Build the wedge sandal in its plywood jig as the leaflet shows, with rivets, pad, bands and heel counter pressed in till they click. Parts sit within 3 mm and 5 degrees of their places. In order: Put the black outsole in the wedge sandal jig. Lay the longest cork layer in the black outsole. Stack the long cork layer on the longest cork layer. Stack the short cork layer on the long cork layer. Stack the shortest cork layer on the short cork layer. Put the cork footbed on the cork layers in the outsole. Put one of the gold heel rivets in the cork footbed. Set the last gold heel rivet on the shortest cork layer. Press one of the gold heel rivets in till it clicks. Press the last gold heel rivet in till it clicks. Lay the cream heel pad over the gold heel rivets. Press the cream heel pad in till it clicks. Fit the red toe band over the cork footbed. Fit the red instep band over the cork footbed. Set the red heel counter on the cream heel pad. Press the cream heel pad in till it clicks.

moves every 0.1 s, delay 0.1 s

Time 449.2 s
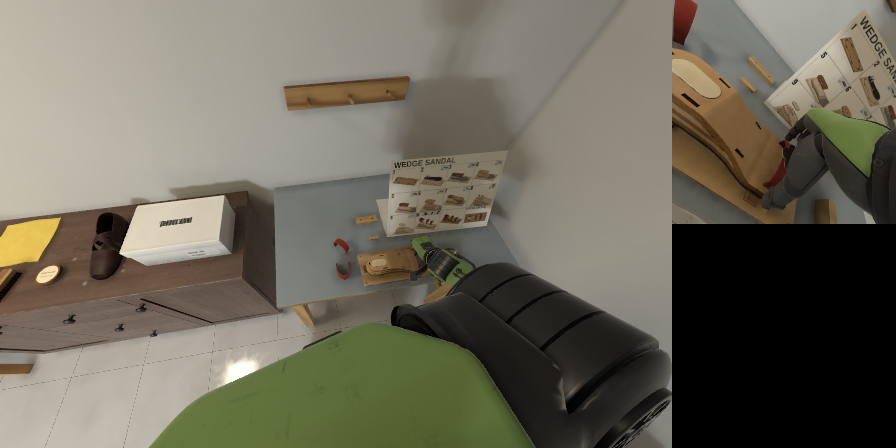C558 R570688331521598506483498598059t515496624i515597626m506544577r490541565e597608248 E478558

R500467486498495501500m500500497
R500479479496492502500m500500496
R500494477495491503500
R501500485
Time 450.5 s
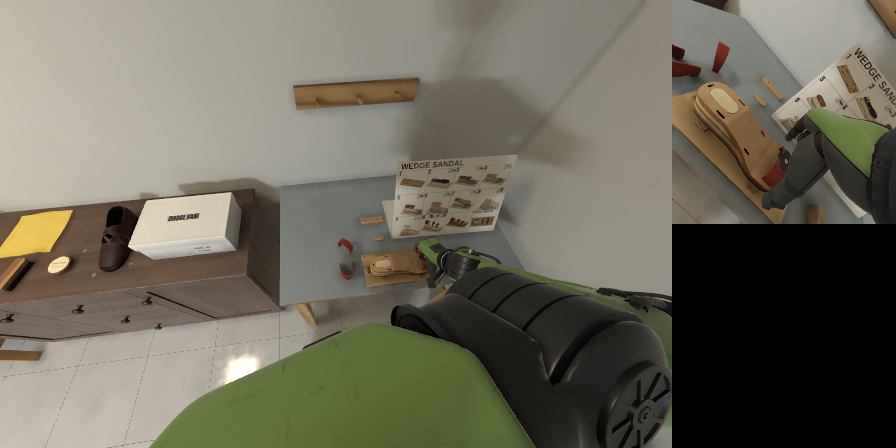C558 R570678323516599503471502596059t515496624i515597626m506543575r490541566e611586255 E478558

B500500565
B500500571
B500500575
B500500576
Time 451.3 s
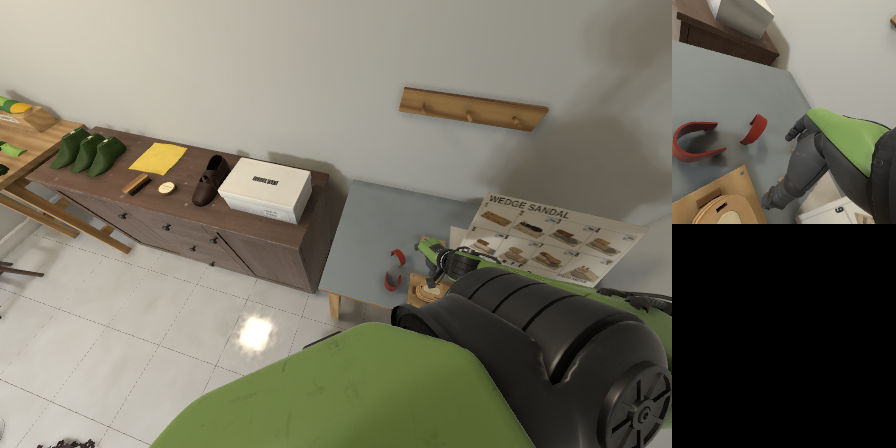C558 R570678322516599503471502596059t515496624i515597626m506543575r490541566e610586257 E478558

B500500542
R501500500 B500500529
B500500515
hold
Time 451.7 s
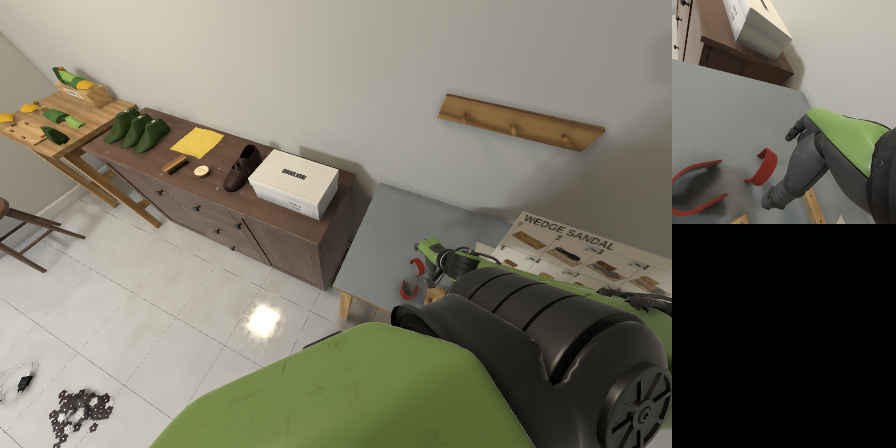C558 R570678322516599503471502596059t515496624i515597626m506543575r490541566e611586254 E478558

hold
hold
hold
hold
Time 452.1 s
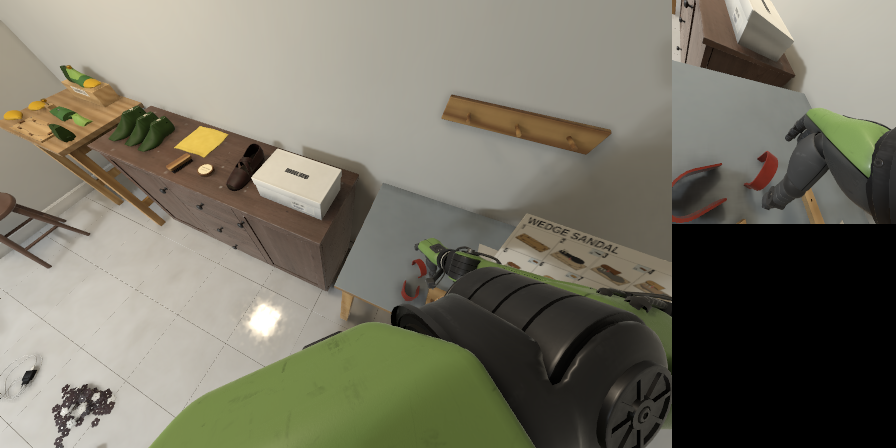C558 R570678323516599503471502596059t515496624i515597626m506543575r490541566e611586254 E478558

hold
hold
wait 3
R499500500
hold
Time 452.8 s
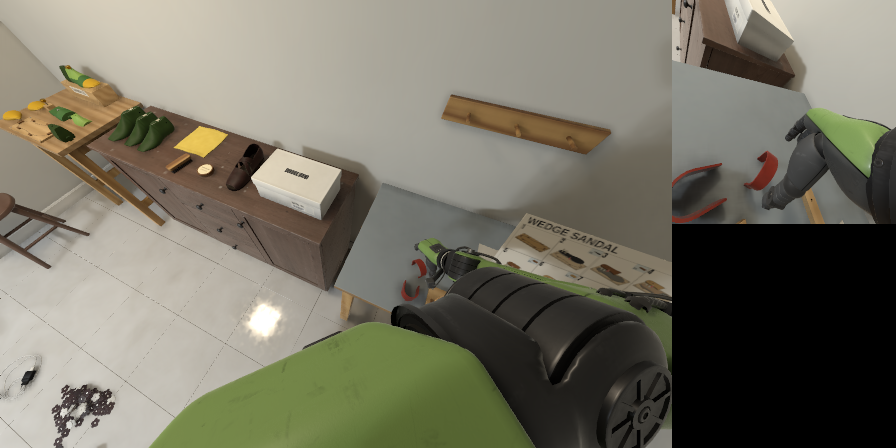C558 R570678323516599503471502596059t515496624i515597626m506543575r490541566e611586254 E478558

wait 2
Rt500506500i500496500
hold
Rt500505500i500497500
Rt500504500i500497500
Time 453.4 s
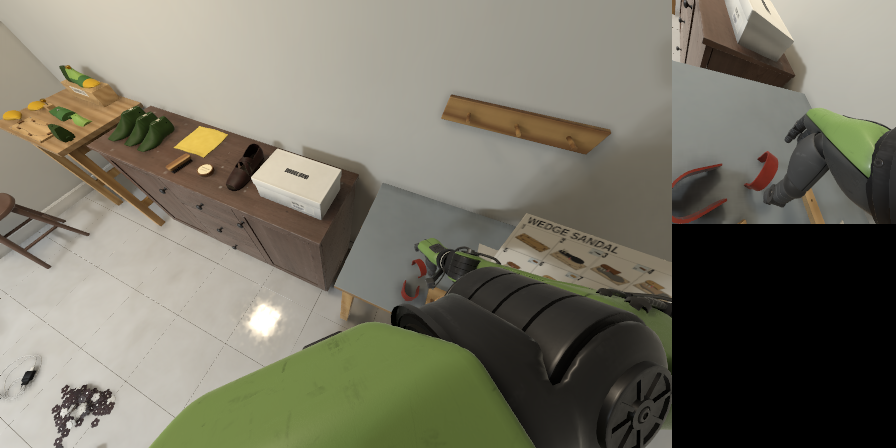C558 R570678323516599503471502596050t516503624i515592626m506543575r490541566e611586254 E478558

Ri500497500
Ri500497500
Rt500505500i500497500m500500499
Rt500515500i500488500m500500497r500500498
R500507499501500500500t500503500i500498500m500500499r500500501
R500521497502500500500t500494500i500503500m500500501
R499528496
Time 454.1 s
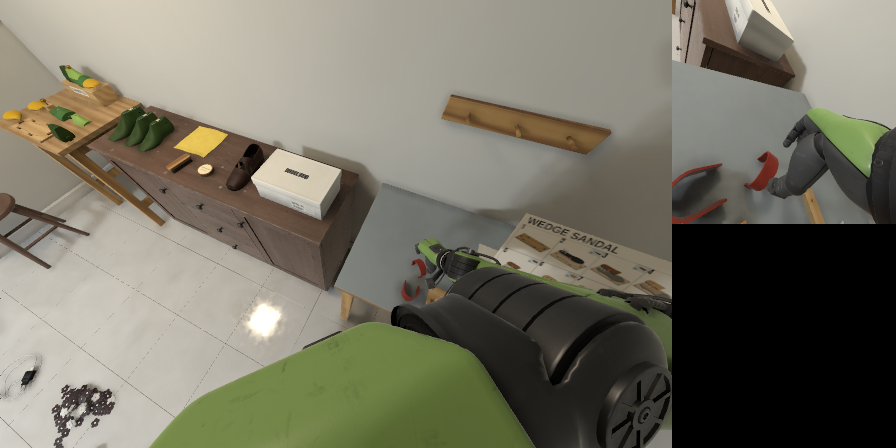C558 R570679322516599504471501596034t515514625i515583626m506543573r490541565e610588253 E478558

R499526497502500500500
R498519500
R498512501501500500500
R499506500
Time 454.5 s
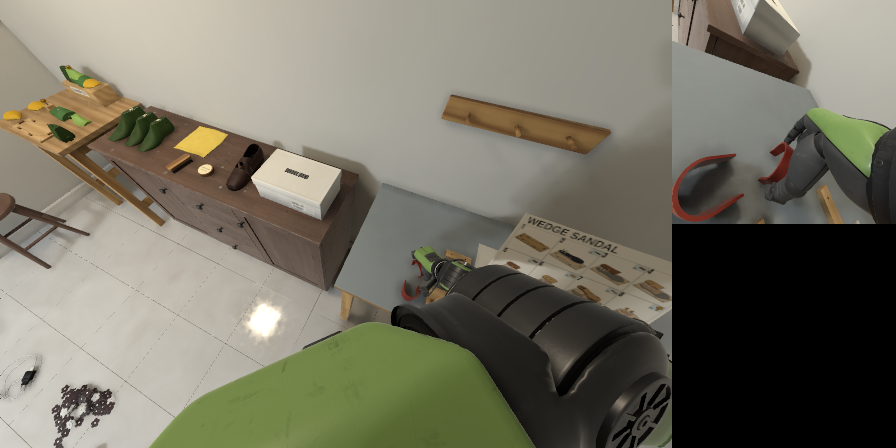C558 R570689322516598506471499596046t515505624i515588626m506543574r490541566e603601244 E478558

hold
R501502499
Rm500500502
Rm500500503
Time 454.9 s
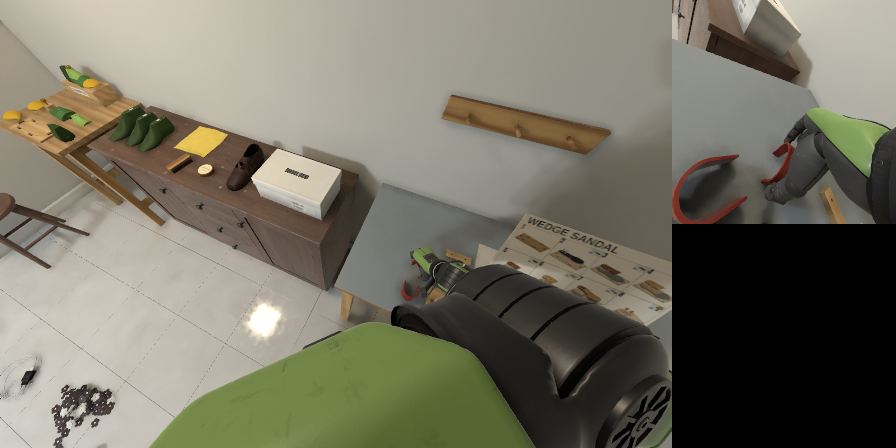C558 R569690322516598507471498596046t515505624i515588626m506543573r490541566e602602243 E478558

Rt500505500i500497500m500500502
hold
hold
Rt500499500i500497500
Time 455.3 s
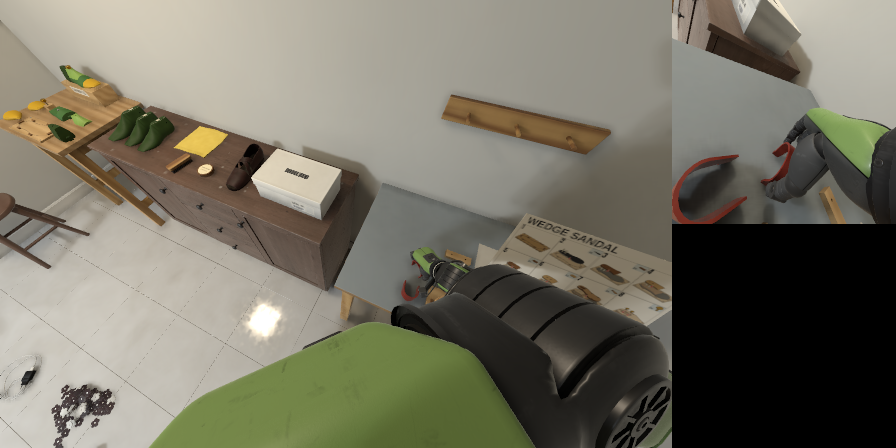C558 R569690322516598507471498596042t515508624i515586626m506543572r490541566e602602244 E478558

hold
Ri500497500
Ri500497500
Ri500497500
Rt500503500i500499500m500500501r500500499
Ri500498500m500500499r500500497
Rt500504500m500500498
Ri500497500r500500497
Rt500504500m500500498
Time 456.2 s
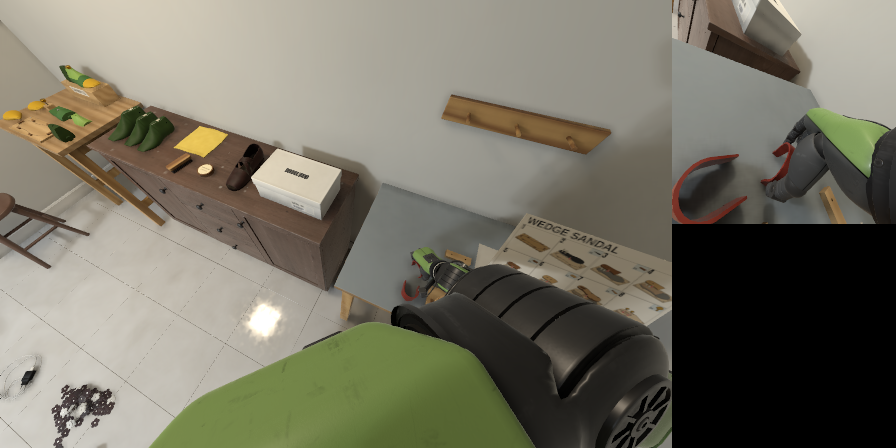C558 R569691322516598507471498596040t515508624i515582626m506544571r490541564e601602243 E478558

Rr500500498
hold
Ri500496499
hold
R502493501
R506479502498500499500
R501464504498501499500
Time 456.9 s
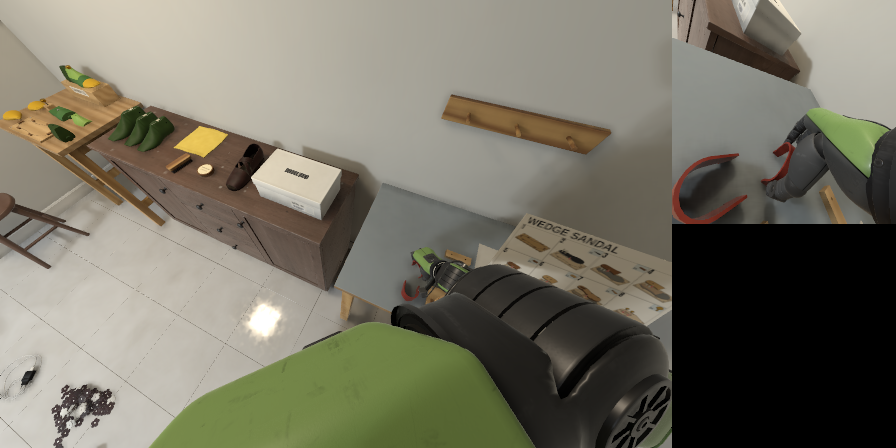C558 R570690322516598506471499596039t515509624i515582625m506544569r490541561e602601244 E478558

R491454505498502498500
R478460509501503498500
R465477518506505499500
R460491521507506500500
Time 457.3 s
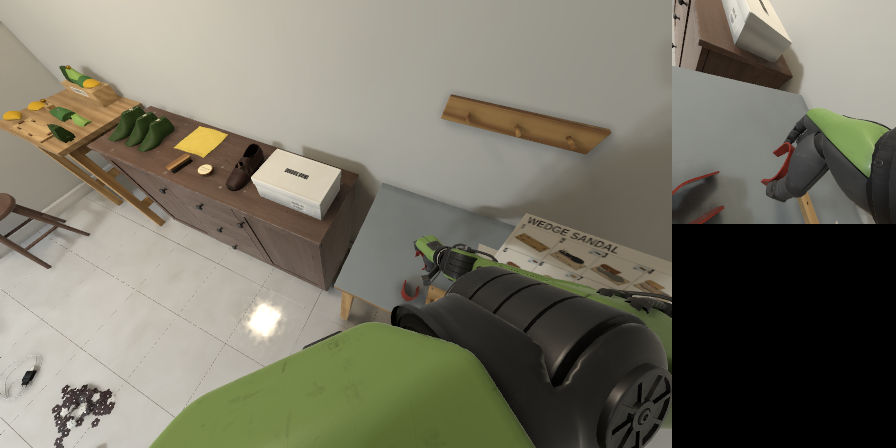C558 R566673324519598504474501596039t515509624i515582625m506544569r490541561e610587255 E478558

R462495517505504501500
R473496512
R488498507501500501500
hold
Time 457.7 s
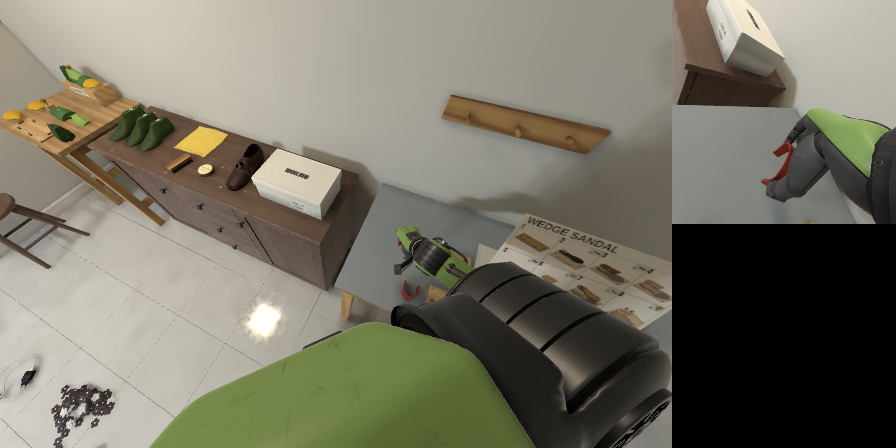C558 R552670332518598510479494598039t515509624i515582625m506544569r490541561e596609248 E478558

hold
hold
hold
hold
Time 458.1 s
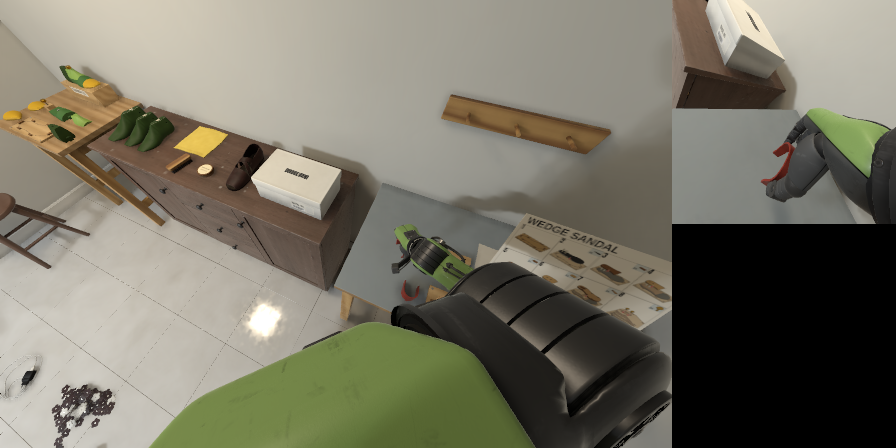C558 R551670332518598510479493598039t515509624i515582625m506544569r490541561e595610248 E478558

B500500494
B500500482
B500500467
R501500499 B500500455
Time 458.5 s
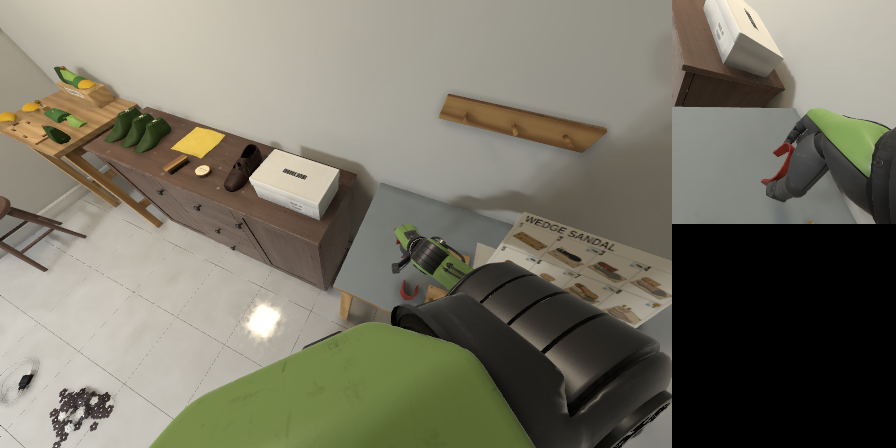C558 R551670332518598510479493598039t515509624i515582625m506544569r490541561e596610248 E478558

B500500445
B500500436
B500500429
B500500426
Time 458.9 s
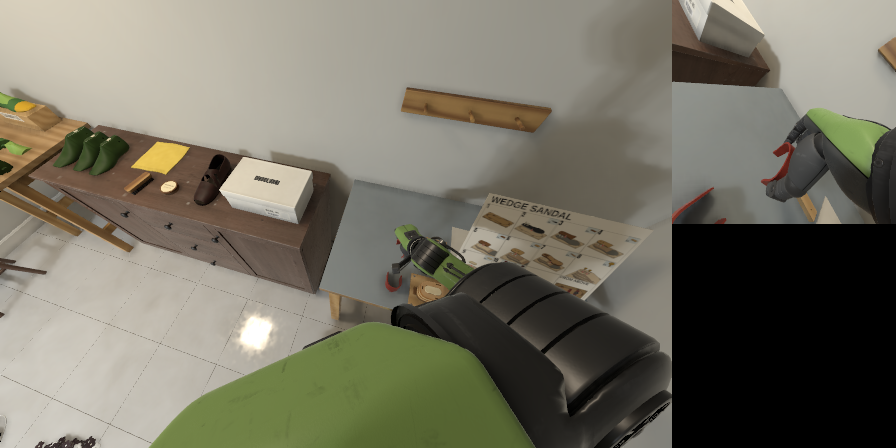C558 R551670332518598510479493598039t515509624i515582625m506544569r490541561e596609248 E478558

B500500424
B500500424
B500500427
R500500500 B500500433
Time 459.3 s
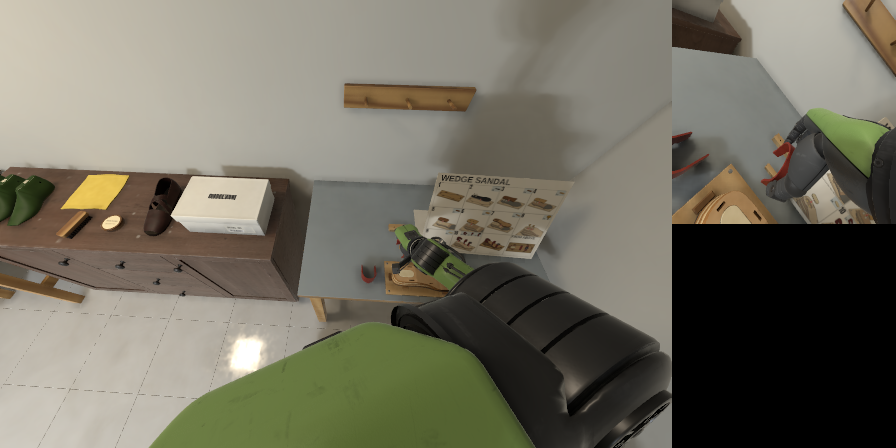C558 R551670332518598510479493598039t515509624i515582625m506544569r490541561e596609248 E478558

B500500442
B500500452
B500500463
B500500475
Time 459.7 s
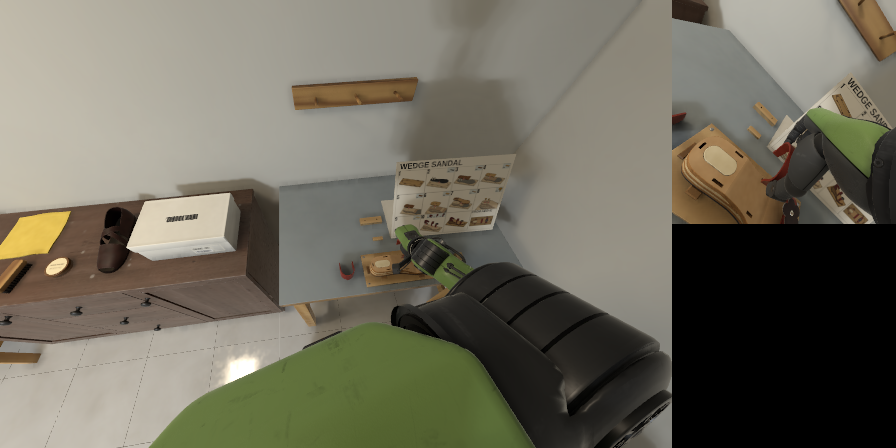C558 R551670332518598510479493598039t515509624i515582625m506544569r490541561e596609248 E478558

R499499501 B500500488
R498499501
hold
R499500500
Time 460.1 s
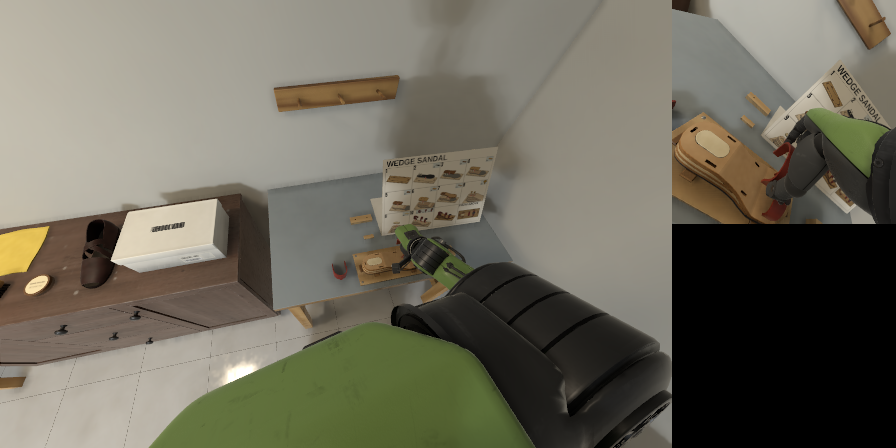C558 R551670332518598510479493598039t515509624i515582625m506544569r490541561e595610248 E478558

hold
hold
R500512500499500500500
R499522501
